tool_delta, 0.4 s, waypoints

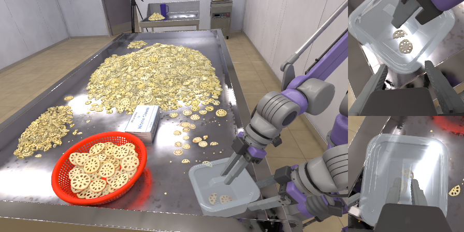R 122 487 369, -45 89 -10, -23 0 97, 17. L 196 508 320, -49 82 30, 53 0 85, 66. Camera 605, -4 58 82, 100 6 0

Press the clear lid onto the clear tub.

R500500500501497500519 L501499501500500500499
